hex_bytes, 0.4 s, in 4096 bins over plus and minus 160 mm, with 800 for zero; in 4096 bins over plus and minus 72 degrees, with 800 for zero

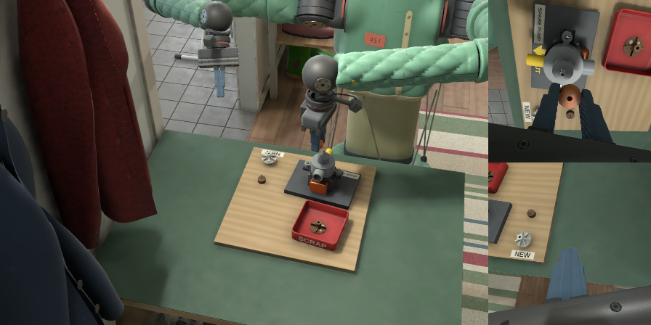R -115 1050 1381, 1 74 -67, -100 0 -2, 0. L 136 1051 1163, 0 100 -1, -47 -1 -88, 24. Base. Camera 2052, -3 69 72, 100 5 0

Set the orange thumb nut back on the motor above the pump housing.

800805805800800800FFE87B77D8A97FB7FE7BAD48800800800
